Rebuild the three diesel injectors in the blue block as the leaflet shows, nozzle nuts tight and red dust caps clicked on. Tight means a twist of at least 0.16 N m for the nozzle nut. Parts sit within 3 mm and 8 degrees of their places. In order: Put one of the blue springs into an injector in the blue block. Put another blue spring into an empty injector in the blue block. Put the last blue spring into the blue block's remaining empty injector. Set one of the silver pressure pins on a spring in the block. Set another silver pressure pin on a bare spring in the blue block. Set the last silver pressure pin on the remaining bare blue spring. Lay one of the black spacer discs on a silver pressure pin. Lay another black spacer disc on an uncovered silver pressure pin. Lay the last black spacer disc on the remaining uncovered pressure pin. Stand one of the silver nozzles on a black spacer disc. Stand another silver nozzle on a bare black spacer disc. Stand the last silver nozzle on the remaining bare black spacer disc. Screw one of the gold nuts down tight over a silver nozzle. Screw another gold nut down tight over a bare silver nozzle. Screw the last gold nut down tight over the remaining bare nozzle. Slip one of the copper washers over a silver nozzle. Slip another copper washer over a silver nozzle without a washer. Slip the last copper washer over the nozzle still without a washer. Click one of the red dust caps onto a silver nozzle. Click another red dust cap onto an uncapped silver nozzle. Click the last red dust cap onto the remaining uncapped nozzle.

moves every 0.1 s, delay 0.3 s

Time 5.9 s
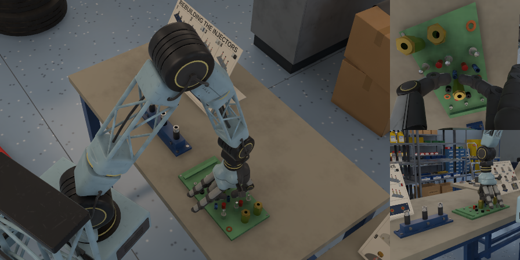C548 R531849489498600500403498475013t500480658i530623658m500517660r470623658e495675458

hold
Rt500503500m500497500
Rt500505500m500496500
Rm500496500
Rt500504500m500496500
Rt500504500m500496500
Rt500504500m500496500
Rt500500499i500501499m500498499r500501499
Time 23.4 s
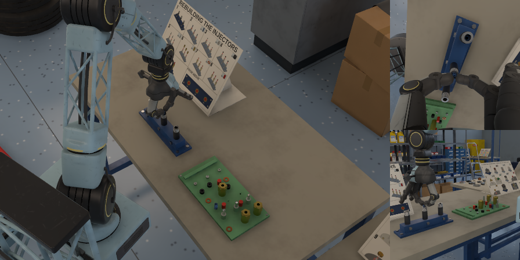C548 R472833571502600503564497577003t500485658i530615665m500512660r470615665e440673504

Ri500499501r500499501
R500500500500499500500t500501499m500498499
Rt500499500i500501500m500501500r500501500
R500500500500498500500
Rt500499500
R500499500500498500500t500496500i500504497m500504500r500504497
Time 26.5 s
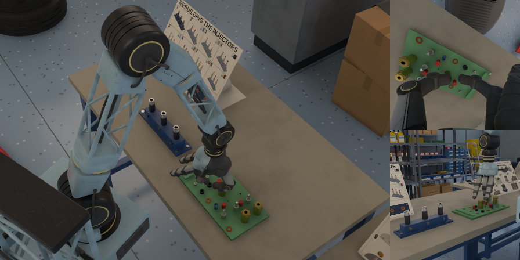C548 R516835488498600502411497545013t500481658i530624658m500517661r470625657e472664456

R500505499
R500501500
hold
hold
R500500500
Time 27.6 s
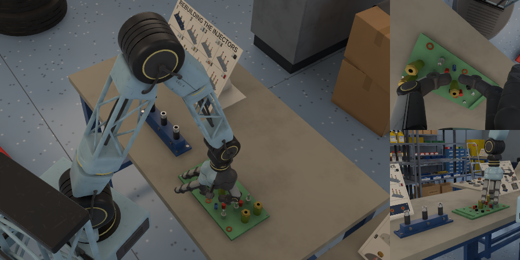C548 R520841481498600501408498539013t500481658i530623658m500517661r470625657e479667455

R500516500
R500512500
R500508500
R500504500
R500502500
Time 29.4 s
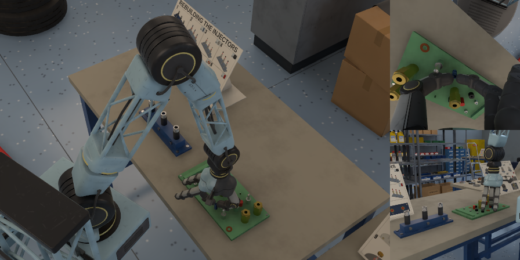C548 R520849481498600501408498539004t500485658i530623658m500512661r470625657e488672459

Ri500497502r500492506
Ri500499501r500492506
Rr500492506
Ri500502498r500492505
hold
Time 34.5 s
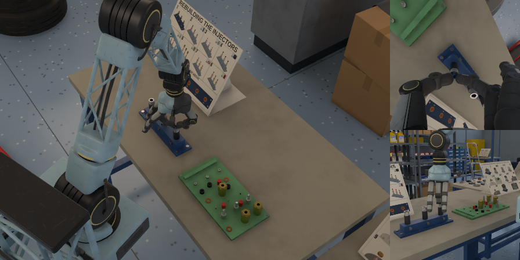C548 R484833554499600503401499511003t500485658i530606671m500511660r470605671e465670487

R501498499t500496500i500509494m500505500r500509494
R502490497500499500500t500497500i500514490r500513491
R506483492500498500500i500514490r500513491
R515490478500496500500i500510492r500510493
R524504464499494501500i500506495r500507495
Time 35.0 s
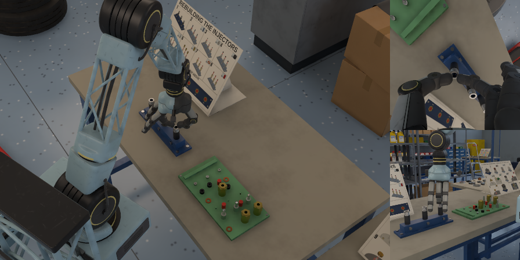C548 R484833554499600503400499508009t500482658i530610668m500515660r470610668e466670487

R530513458498493501500r500504496e514500487
R531514457499493501500i500502498r500502498
R529514458499494500500
R529513458499494500500
R528513461498493500500r500505496
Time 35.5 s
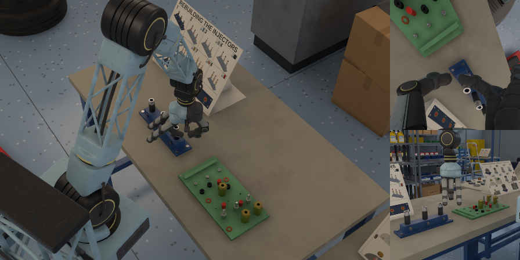C548 R495833538498600502400498498012t500481658i530623658m500517660r470622659e468668478

R525511464498494500500
R520509471499497500500r500503497
R514507479
R509504488
R505502494
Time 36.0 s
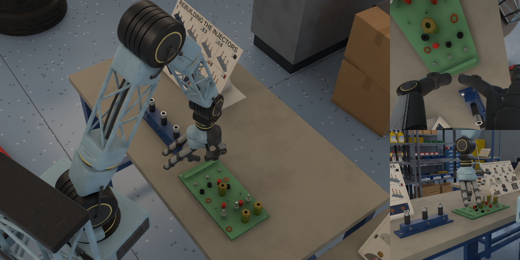C548 R509839518497600500401497487012t500481658i530624657m500517660r470625657e478670471

hold
hold
hold
R500500500500499500500
hold
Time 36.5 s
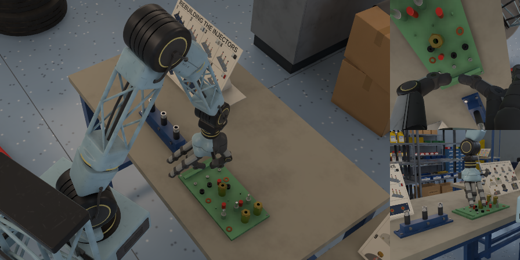C548 R513841513497600500401497487012t500481658i530624657m500517660r470625656e482670469

hold
hold
R500510499
R500521499
R501527500
R500524501
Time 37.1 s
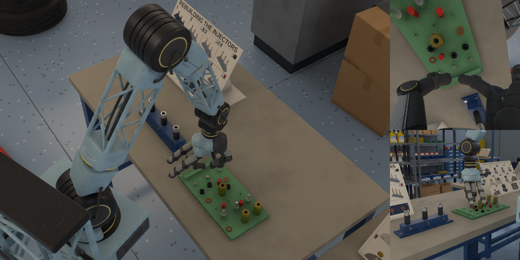C548 R513841513498600500401498486012t500481658i530624657m500517660r470625656e482670469

R500518500
R500512500
R500506500
R499503500
hold
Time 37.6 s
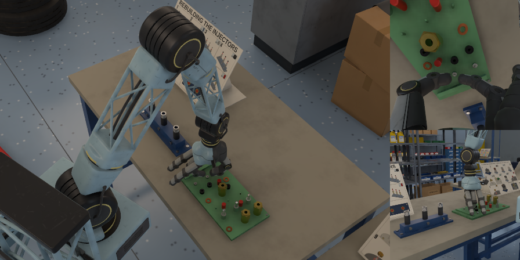C548 R513852513497600500401497486012t500481658i530624657m500517660r470625656e490677476

hold
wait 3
Rt500503500m500496500
Rt500505500m500495500
Rm500495500
Rt500504500m500494499
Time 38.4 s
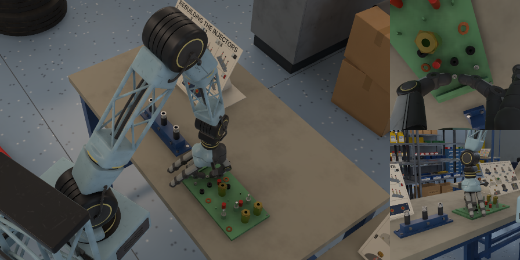C548 R513854513497600500401497486012t500481658i530624657m500517660r470625656e491678477

Rt500504500m500494500
Rt500500499i500499501m500497498r500498502
Rt500501498i500495504m500496496r500493506
Ri500493506m500496496r500493506
Rt500504498i500493506m500494498r500492506
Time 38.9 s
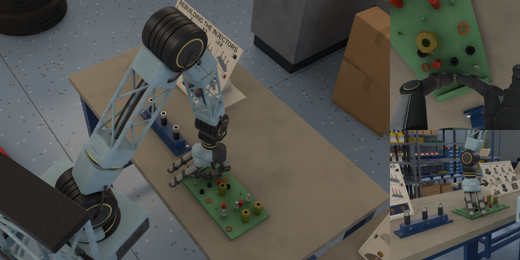C548 R513854513497600500401497486004t500485659i530624657m500512662r470625656e491678477

Ri500493505m500495498r500492506
Ri500492506m500495498r500492506
Ri500492505r500492505
Ri500493504r500494504
R500492500t500505497i500494504m500492496r500495503
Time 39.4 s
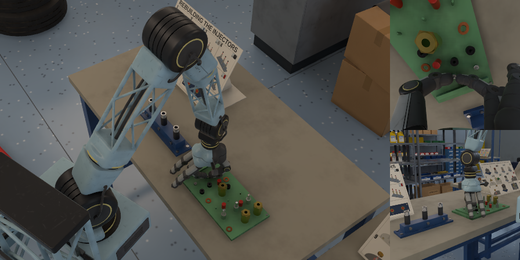C548 R513854513497600500401497486004t500484658i530616664m500511661r470615664e491678477

R499478501t500507496i500494504m500489494r500494504
R494464509i500494504r500493504e472480486
R485456522i500492504r500494503e462477489
R475460536i500493503r500496502e463482496
R468470545499500500500i500494503r500496502e471490506
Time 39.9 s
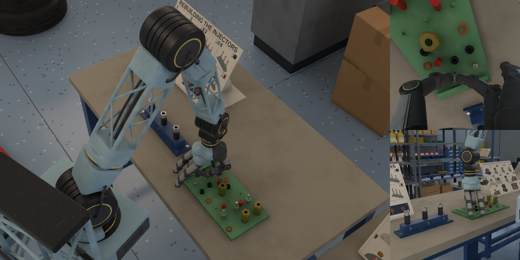C548 R513850514498600500401498486003t500484658i530605671m500511661r470605671e488675474

R464481550r500495502
R462488554
R462491553500500500500
R463491553
R462490553
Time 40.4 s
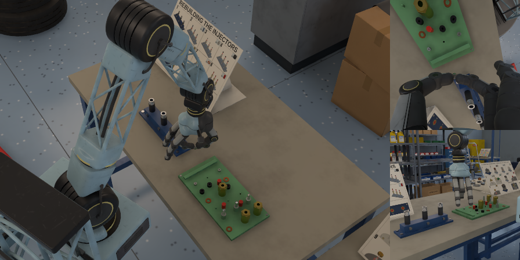C548 R500832532498600499401498486003t500484658i530596676m500511661r470597675e471668474

R462490554
R463491554500500500500
R463491553
R463493551
R465495548501500499500e486511528
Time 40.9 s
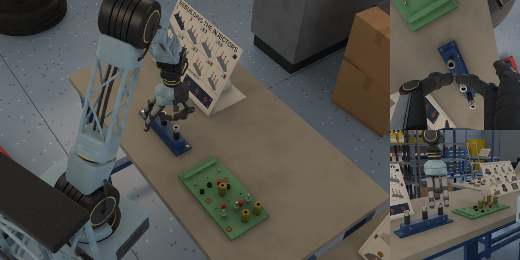C548 R479827560499600499401498487003t500484658i530595676m500511661r470595676e465670487

R473503538e489512526
R483513524e496512522
R493517511e501510516
R498512503e501506508
R499505500e501502502
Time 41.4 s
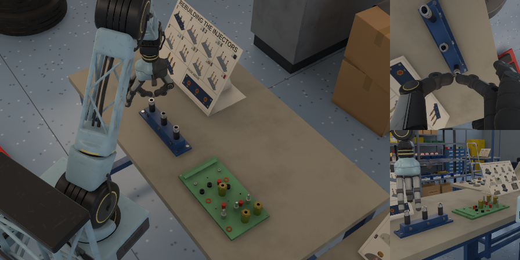C548 R461824585500600499401500487003t500484658i530595676m500511661r470595676e459676502

R501502499e501500500
Re501500500
hold
hold
hold
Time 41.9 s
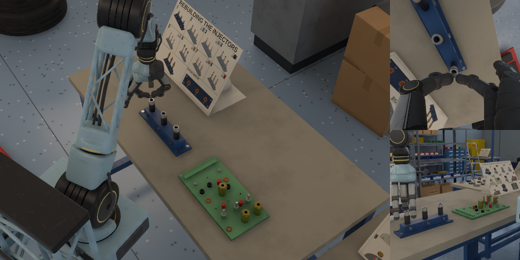C548 R459830588500600499401500487003t500484658i530595676m500511661r470595676e459679507

hold
R499501500501500500500
R499503499
R500504499502500499500
R500505499
R500505499
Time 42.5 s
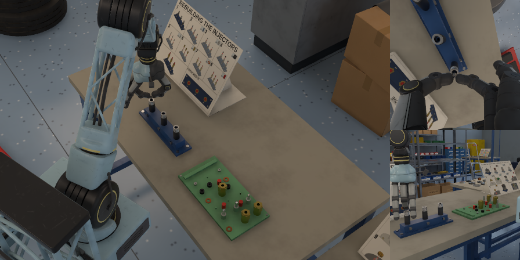C548 R459830588500600500401500487003t500484658i530595676m500511661r470595676e459679507

R501506500
R501506500
R500505500
hold
R500500500
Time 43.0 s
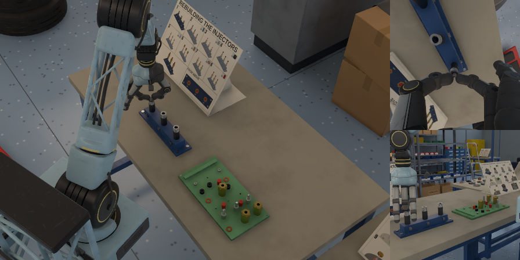C548 R459833588500600501401501487003t500484658i530595676m500511661r470595676e459680508

hold
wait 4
R500500500500499500500t500506497m500491496
Rt500502499m500497499
R500500500500498500500t500499500m500501500
hold
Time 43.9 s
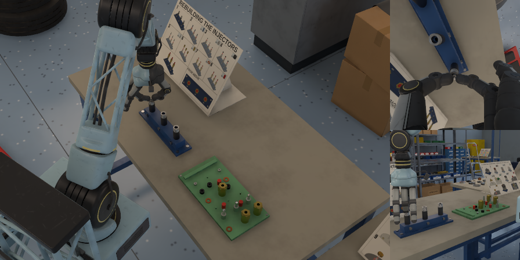C548 R459834588500600501401501487003t500484658i530595676m500511661r470595676e459680508

R500500500500498500500t500499500m500502500
R501498499t500498500
R502489495500499500500t500496500m500503500
R506480488500498500500i500511494m500505500r500511494
R514484471500496501500t500498500i500518490r500517491
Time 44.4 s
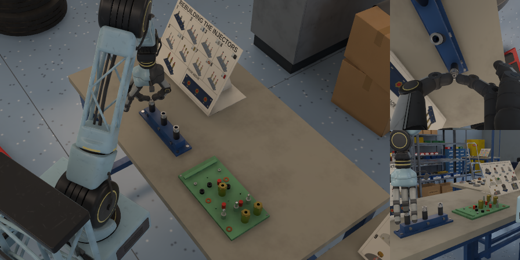C548 R459834588500600501401501484005t500484658i530595676m500512661r470595676e460680508

R524494455499495501500i500522486r500517490
R529501446499494501500i500516489m500501499r500515490
R528502444499494501500i500511491r500513490
R528502444499494501500i500507494r500510492
R529502445499494501500r500506495
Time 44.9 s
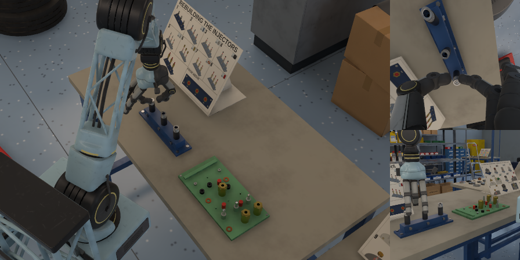C548 R465828577500600501402500478013t500480658i530612667m500517661r470610668e461674498

R528502445499493501500
R528501445499493500500r500502499
R528501445499494500500i500501499
R528502446499494501500
R528502446499494501500
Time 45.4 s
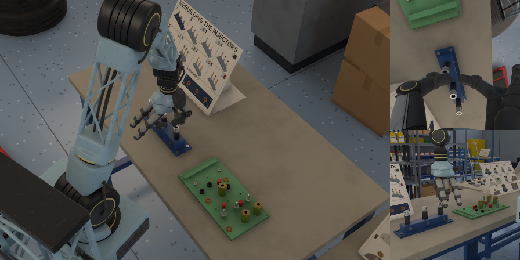C548 R480829548498600500406499467014t500480658i530624658m500517660r470624658e466668480

R528503446499494500500
R525509450499495500500
R522516457499496500500
R515521472499497500500
R508521485
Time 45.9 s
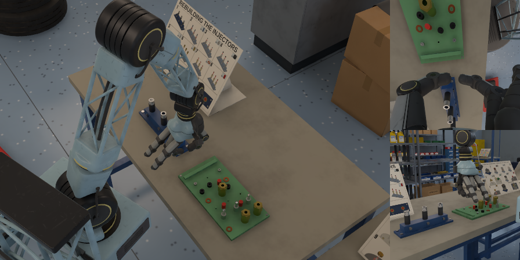C548 R495830519498600500410498456014t500480658i530625657m500517660r470625657e468664464

R503516495e510506513
R501509498e503504511
R500503500e500501505
Re500501502
hold
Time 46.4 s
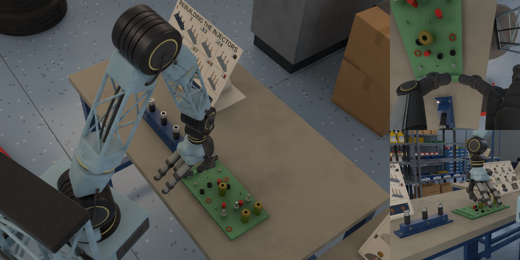C548 R502840506497600499412497452014t500480658i530625657m500517660r470625657e477667463

hold
hold
R500511500
R500522500
R500527500
